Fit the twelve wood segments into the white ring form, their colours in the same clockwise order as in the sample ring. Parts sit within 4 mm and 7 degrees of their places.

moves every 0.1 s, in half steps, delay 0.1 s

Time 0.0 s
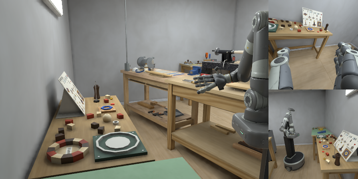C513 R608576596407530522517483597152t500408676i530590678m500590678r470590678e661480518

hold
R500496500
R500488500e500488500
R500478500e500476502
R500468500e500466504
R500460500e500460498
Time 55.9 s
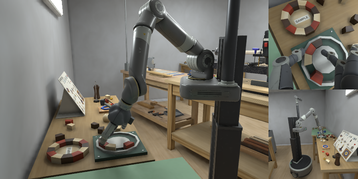C513 R465603471453586519532496595054t500460676i530622660m500537678r470623658e522467513

R422488582500510498500
R422490584500510500500i500504496e478506557
R422494584500510500500
R424496584500510500500
R422498584500510502500i500505496
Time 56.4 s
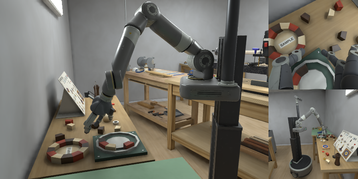C513 R444601494456587524541495591054t500460676i530622660m500537678r470624657e517467528

R422500584500510502500
R422502584500510500500i500503497
R422502584500510500500
R422506584500510502500
R424508582498510502500
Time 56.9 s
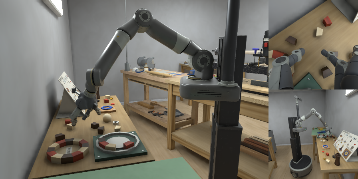C513 R420601520459587529551495586054t500460676i530625657m500537678r470624657e509476542

R433514573498510502500
R444518560500508502500
R464520538
R486520516500502500500
R496512504
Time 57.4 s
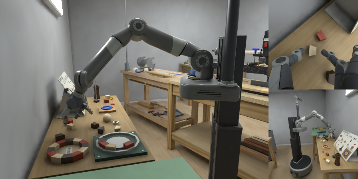C513 R407606534461587531556496583054t500460676i530625656m500537678r470624657e504484548

hold
hold
hold
R500512502t500509500m500491500
R498524502500502500500t500512500m500487500
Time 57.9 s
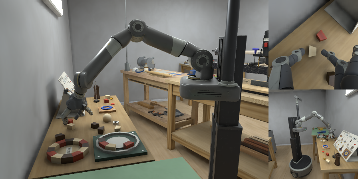C513 R407608534461587531556496583052t500461676i530625656m500536678r470624657e503486547

R498528502t500513500m500487500
R500526500t500502499m500498499
R500520500t500504499i500496504m500495499r500496503
R500514500t500504500i500500501m500496500r500501500
Rt500502500i500499501m500497500r500500501
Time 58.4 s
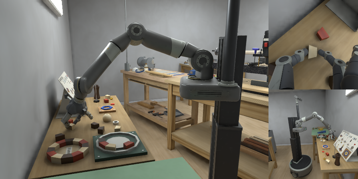C513 R406614535461587531557496582029t500472675i530624658m500524678r470623658e501491546

Rt500502500i500498502m500497499r500497503
Rt500503500i500496503m500496499r500493506
R500496500t500503499i500497503r500495504
R502484500i500498502
R506472497500498500500r500503498
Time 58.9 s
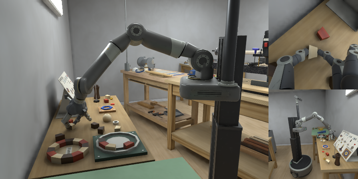C513 R406613535461587531557496582027t500473676i530619662m500523678r470615665e502490547

R523460486500488500500
R542452476500476500500i500499500
R561456466500466500500e540430522
R572468458500458500500
R576478454500454500500
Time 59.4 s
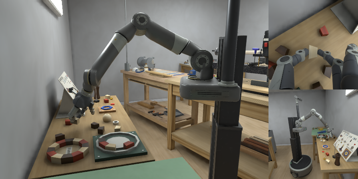C513 R419602527454586521534496594027t500473676i530613667m500523678r470618663e511473550

R576482454500454498500
R578486454500454498500
R576490456500454500500
R576492454500456498500e530468521
R576494454500456498500
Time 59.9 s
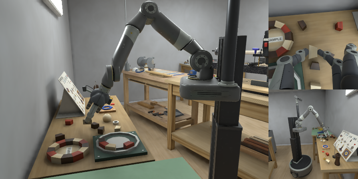C513 R441598513450586499490495599027t500473676i530612667m500523678r470619662e521460554

R574496456498454498500
R574496454498454498500
R574496454500454500500
R574498454500454500500
R574500454498454498500
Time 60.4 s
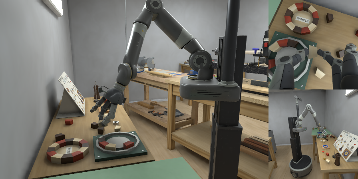C513 R462597500455586478448495585027t500473676i530612667m500523678r470619662e527456560

R574500454498454498500
R571502452500454498500
R571502452500454498500
R571504450498454500500
R572506454498456500500
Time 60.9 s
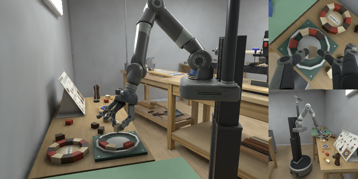C513 R481597487468587462418495558027t500473676i530612667m500523678r470619662e529455562

R564510459500460498500
R554514462500466498500
R534518474500476498500
R517518490500488500500
R508510497498496500500
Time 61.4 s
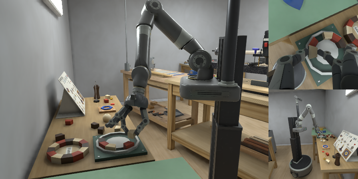C513 R496602477482587454404495529027t500473676i530612667m500523678r470619662e524459561

hold
hold
hold
R498508500
R500514500
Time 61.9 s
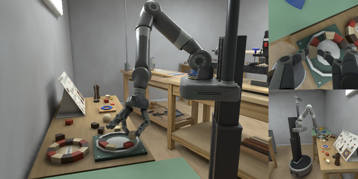C513 R496602477482586453404496529027t500473676i530612667m500523678r470619662e523461563

R500516498
R498516498
R500514498
R500514498e486516505
R500516500e484520506
